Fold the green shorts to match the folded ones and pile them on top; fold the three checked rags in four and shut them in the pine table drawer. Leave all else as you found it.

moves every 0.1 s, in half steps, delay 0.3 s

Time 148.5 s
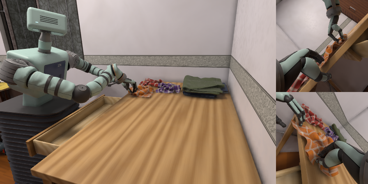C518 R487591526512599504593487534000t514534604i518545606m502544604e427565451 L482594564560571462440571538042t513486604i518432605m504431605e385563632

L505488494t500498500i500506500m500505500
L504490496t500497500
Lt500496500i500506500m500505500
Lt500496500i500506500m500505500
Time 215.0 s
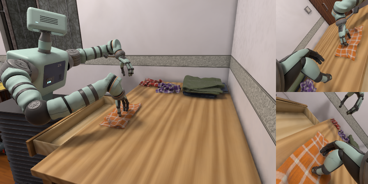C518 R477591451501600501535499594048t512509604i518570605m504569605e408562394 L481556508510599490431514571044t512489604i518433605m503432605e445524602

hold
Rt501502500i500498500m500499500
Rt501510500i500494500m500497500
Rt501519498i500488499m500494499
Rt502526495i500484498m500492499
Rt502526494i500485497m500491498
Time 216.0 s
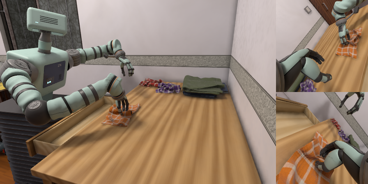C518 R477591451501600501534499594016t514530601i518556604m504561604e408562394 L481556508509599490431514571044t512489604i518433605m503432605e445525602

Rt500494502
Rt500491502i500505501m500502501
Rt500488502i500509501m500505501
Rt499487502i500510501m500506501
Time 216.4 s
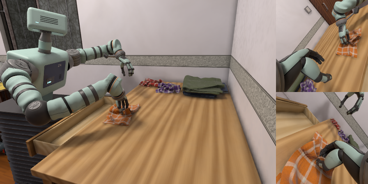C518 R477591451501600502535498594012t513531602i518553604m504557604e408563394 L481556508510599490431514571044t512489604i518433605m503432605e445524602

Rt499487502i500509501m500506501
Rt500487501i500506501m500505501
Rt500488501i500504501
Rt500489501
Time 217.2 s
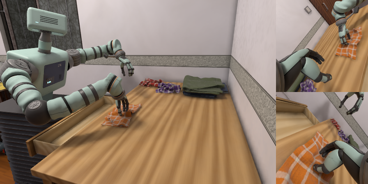C518 R477591451501600501535498594037t513515604i518565605m504564605e408562394 L481556508510599490431514571044t512489604i518433605m503432605e445524602

Ri499482494m500490497
Rt501513495i500489497m500493499
Rt501502501i500495500m500498501
Rt500500502i500496500
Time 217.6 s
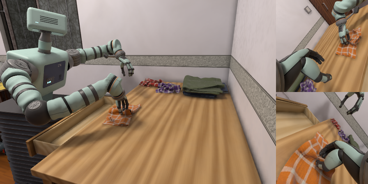C518 R477591451501600501535498594009t514534600i518553603m504557603e408562394 L481556508509599490431514571044t512489604i518433605m503432605e445525602

Rt500498502i500497500
Rm500498501
Rt500497502i500499501m500499501
Rt500503500i500496499m500497500
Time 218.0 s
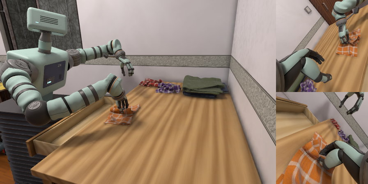C518 R477591451501600502535498594001t514538600i517551604m504553604e408563394 L481556508510599490431514571044t512489604i518433605m503432605e445524602

Rt501506498i500494498m500497499
Rt502515494i500489496m500493498
Rt502518491i499486494m500492497
Rt503520489i499484493m500492497
Rt503522489i499483493m500492497
Rt503522488
Ri499482492
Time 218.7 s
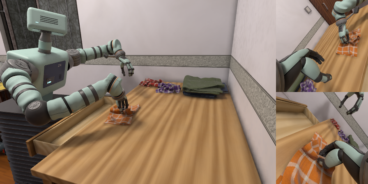C518 R477591451501600502535498594001t514537602i517550604m503550604e408563394 L481556508510599490431514571044t512489604i518433605m503432605e445524602

Rt503522488i499481492m501491496
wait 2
Rt504523488
hold
Rt504523487
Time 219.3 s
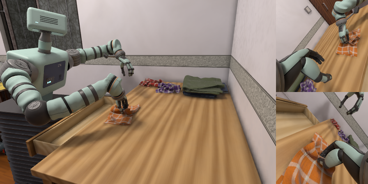C518 R477591451501600502534498594000t512537602i513550604m503548604e408563394 L481556508510599490431514571044t512489604i518433605m503432605e445524602

hold
R498502499
R498498499
R498490499
R497482501
R497474501
R497470501m501492496
R497470501
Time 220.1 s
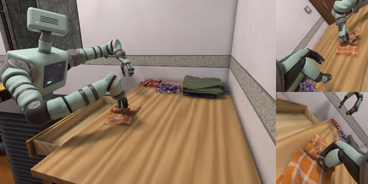C518 R477590451501600501535498594000t513537602i514551605m503548604e408562394 L481556508509599490430514571044t512489604i518433605m503432605e445524602

R498470499
R498468499i503480491
R497464501
R497462501
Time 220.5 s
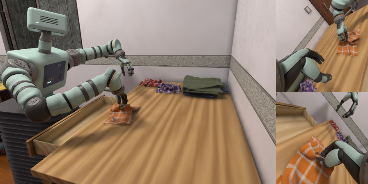C518 R477584451501600501535498594000t513537602i514550605m504548604e409559393 L481556508510599490431514571044t512489604i518433605m503432605e445524602

R496460500
R495458502m499491496
R495456502
R493454501
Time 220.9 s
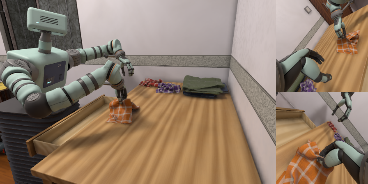C518 R477577451501600501535498594000t514537602i516550605m505548604e410555393 L481556508509599490431514571044t512489604i518433605m503432605e445524602

R492452503t503524487
R492450503
R492448503
R492448503
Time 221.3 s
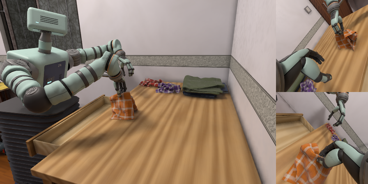C518 R476567451501600501535498594000t514537602i516550605m503548604e412549392 L481556508509599490431514571044t512489604i518433605m503432605e445524602

R493452501
R495460502i500479491
R495470502
R496480500
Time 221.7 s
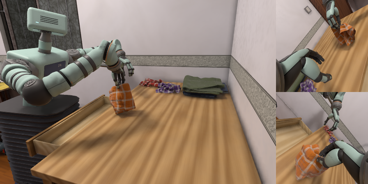C518 R475557452501600501535498594000t514537602i516551605m503548604e413542391 L481556508509599490431514571044t512489604i518433605m503432605e445524602

R497490501m501491496
Rt502525486
hold
Ri499479490
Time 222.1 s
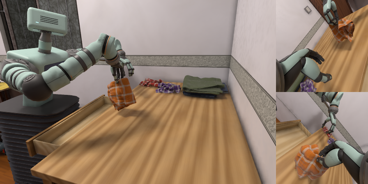C518 R474551452501600501535498594000t515537603i517550605m503548604e413538392 L481556508509599490431514571044t512489604i518433605m503432605e445524602

hold
hold
hold
hold
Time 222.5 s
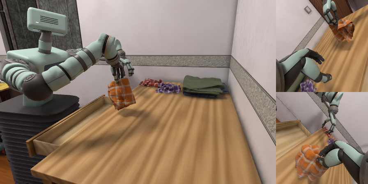C518 R474551452501600501535498594000t515537603i517550605m503548605e413538392 L481556508509599490431514571044t512489604i518433605m503432605e445524602

hold
hold
hold
hold
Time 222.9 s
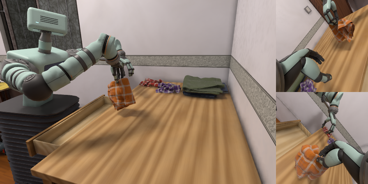C518 R474551452501600501535498594000t515537603i517550605m503548605e413538392 L481556508509599490431514571044t512489604i518433605m503432605e445524602

hold
hold
hold
hold
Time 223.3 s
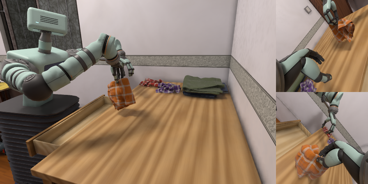C518 R474551452501600501535498594000t515537603i517550605m503548605e413538392 L481556508509599490431514571044t512489604i518433605m503432605e445524602

hold
hold
hold
hold
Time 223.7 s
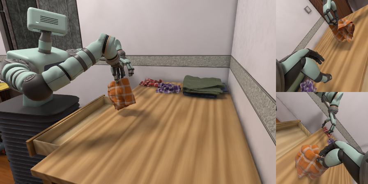C518 R474551452501600501535498594000t515537603i517550605m503548605e413538392 L481556508509599490431514571044t512489604i518433605m503432605e445524602

R482496504
R465496512
R446498518
R434500520
R431500521
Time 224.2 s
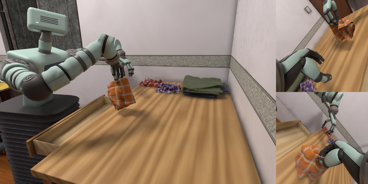C518 R473551452501600501535498594000t515537603i517550605m503548605e413538391 L481556508509599490431514571044t512489604i518433605m503432605e445524602

R431502521
R433504522e482508487
R434508520
R430514519
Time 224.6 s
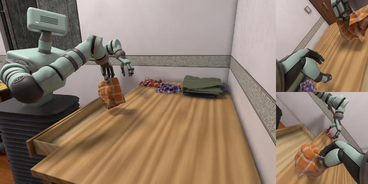C518 R460552457502600501535498594000t515537603i517550605m503548605e407538386 L481556508509599490431514571044t512489604i518433605m503432605e445524602

R428524518499500502500
R432534515
R440542512499498502500
R456544507
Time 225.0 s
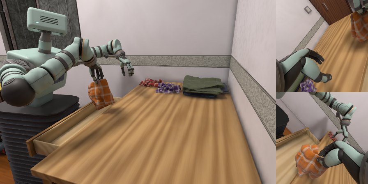C518 R445554461502600501535498594000t515537603i517550605m503548605e402539382 L481556508509599490431514571044t512489604i518433605m503432605e445524602

R470544501499500502500
R478548495
R483552494
R486550493e477544497
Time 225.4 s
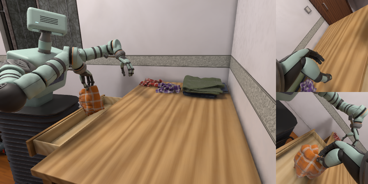C518 R433564464501600500534499594000t515537603i517550605m503548605e396543379 L481556508509599490431514571044t512489604i518433605m503432605e445524602

R488544492
R494534495
R496524496
R496510498
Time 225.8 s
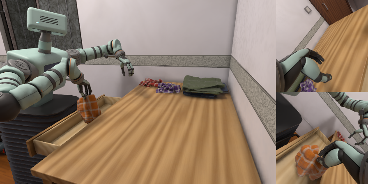C518 R429575462500600500534500594000t515537603i517550605m503548605e391550377 L481556508509599490431514571044t512489604i518433605m503432605e445524602

R498500499
hold
hold
hold
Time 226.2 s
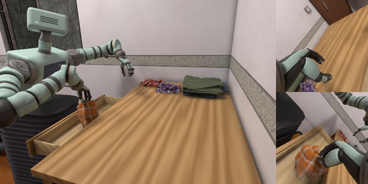C518 R428581461500600500534500594000t515537603i517550605m503548605e388554377 L481556508509599490431514571044t512489604i518433605m503432605e445524602

hold
R496504496
R493512487503500499500
R490516479505500498500
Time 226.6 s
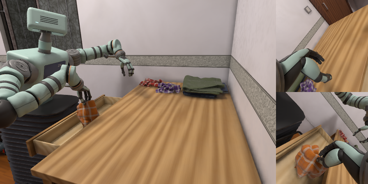C518 R428581461500600500534500594000t515537603i517550605m503548605e388554377 L481556508509599490431514571044t512489604i518433605m503432605e445524602

R488520471505500498500
R487520469505500498500
R486518466505500498500
R487516464505500498500
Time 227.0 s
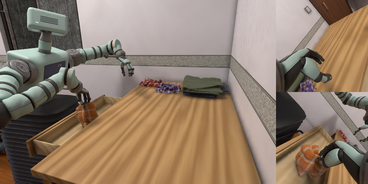C518 R427584459501600502534498594000t515537603i517550605m503548605e382556375 L481556508509599490431514571044t512489604i518433605m503432605e445524602

R486514466506500496500
R484516465506500496500
R484518465506500496500e445508497
R486520466508500497500e449510499
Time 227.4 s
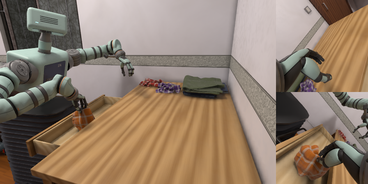C518 R425589451502600507534493594000t515537603i517550605m503548605e370556372 L481556508509599490431514571044t512489604i518433605m503432605e445524602

R488520467508500497500e453506501 Le501494498
R487520469506500496500e456508503
R485520468506500496500e457512505
R485522468507500499500
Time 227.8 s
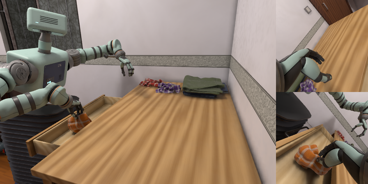C518 R422593443505599513534486593000t515537603i517550605m503548605e357556370 L481556508509599490431514571044t512489604i518433605m503432605e445525602

R487522469507500499500
R487522469506500496500
R487522469506500496500
R488522471508500497500
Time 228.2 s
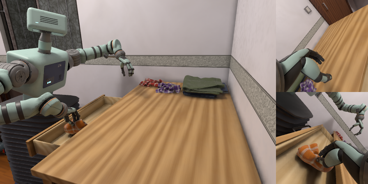C518 R419599436507598519534480592000t515537603i517550605m503548605e346558371 L481556508509599490431514571044t512489604i518433605m503432605e445524602

R486522470508500497500
R487522469508500497500
R487522469508500497500
R489520472505500498500
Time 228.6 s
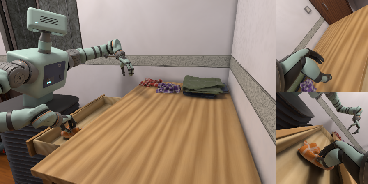C518 R416604429509596525533473591000t515537603i517551605m503548605e338562374 L481556508509599490431514571044t512489604i518433605m503432605e445524602

R491516478504500497500
R493510483
R494506490500500500500
R496502496
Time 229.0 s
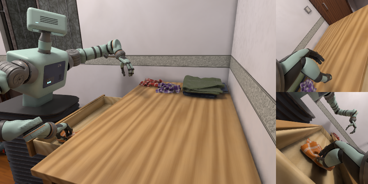C518 R414610422511594531533467589000t515537602i517551605m503548605e333566377 L481556508509599490431514571044t512489604i518433605m503432605e445524602

R498500499500500500500
hold
R497496501
hold
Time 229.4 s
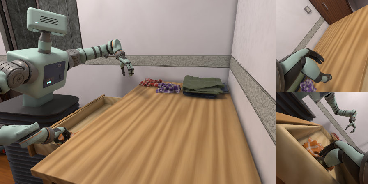C518 R413612420512594532532466588000t515537602i517551605m503548605e331567378 L481556508509599490431514571044t512489604i518433605m503432605e445524602

hold
Rt501518491i499483493m501493497
R499496502t499503499i500493498m501499499
Rt498490502i501501500m501505501
R499494502497500501500i501500500m500503501
R499492502t498484502i501507500m500509501
R499492502t499493501i500502500m500502500
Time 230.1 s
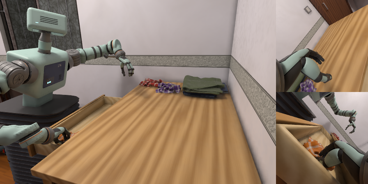C518 R413612419512594532532466588000t514537603i517551606m503548605e331567378 L481556508509599490431514571044t512489604i518433605m503432605e445524602

R497488501495500502500t500493500i500506500m500506500
R497482501492500503500t500499500i500501500m500500499
R497474501489500504500t500494500i500507500m500506500
R499466502488500505500t500499500i500502500m500501500
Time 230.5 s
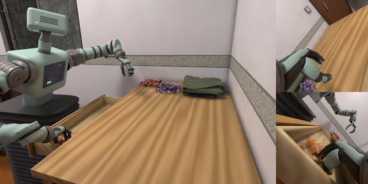C518 R413611419511595530532468589018t512524605i518554605m504555606e332566377 L481556508509599490431514571044t512489604i518433605m503432605e445524602

R503454504486500506500t500495500i500506500m500506500
R504446506481500506500t500499500i500501500m500501500
R506438514479500507500t500496500i500504500m500504500
R509432518479500507500t500499500i500501500m500501500
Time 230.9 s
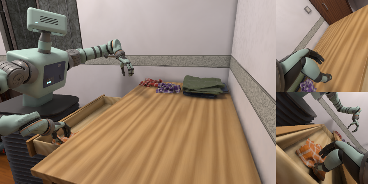C518 R413605419508597522534477591026t512520605i518559605m504558606e333559374 L481556508509599490431514571044t512489604i518433605m503432605e445524602

R511430519484504505500t500497500i500503500m500503500
R514430521489508504500
R516438522494508504500
R516446522496508503500
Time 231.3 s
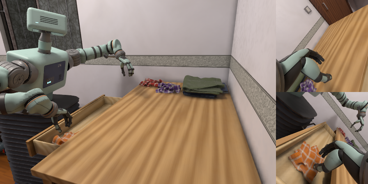C518 R415591421503600506535494594031t512518605i518562606m503561605e340543370 L481556508509599490430514571044t512489604i518433605m503432605e445524602

R512458517497508501500
R507472513498506499500
R503484508
hold
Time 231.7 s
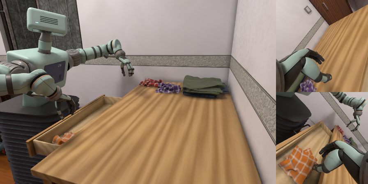C518 R419579426500600500541500591035t512516605i518563606m503563605e347530369 L481556508509599490430514571044t512489604i518433605m503432605e445524602

hold
hold
hold
R495506511504500502500t501499500m500501500
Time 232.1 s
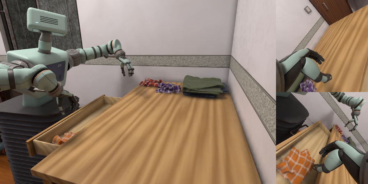C518 R420576427500600500543500590035t512516605i518564606m503563605e349526369 L481556508509599490431514571044t512489604i518433605m503432605e445524602

R492516521506498501500t501498500i500501500m500502500
R489526530511496501500t500497500i500502500
R485534539515496501500t500498500
R483536543515496501500t500497500i500503500m500503500
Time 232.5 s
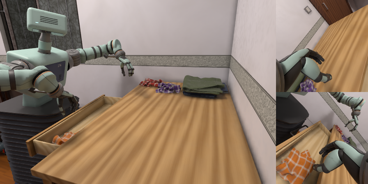C518 R419578429500600502542498591035t512516605i518564606m503564605e349526369 L481556508510599490430514571044t512489604i518433605m503432605e445524602

R481536542515496501500m500502500
R481538542514496503500t500496500i500503500m500503500
R479538541514496503500t500498500
R478538540514498503500t500497500i500503500m500503500
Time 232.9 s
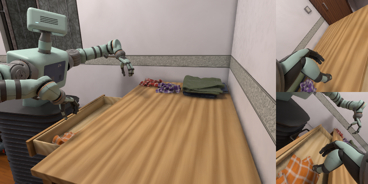C518 R417586438499599512539489591041t513513605i518566606m503566606e352531368 L481556508509599490431514571044t512489604i518433605m503432605e445524602

R478538538513498502500
R480534535512498504500t500497500i500503500m500503500
R481530529510498503500
R483522521506498501500t500498500i500502500m500502500
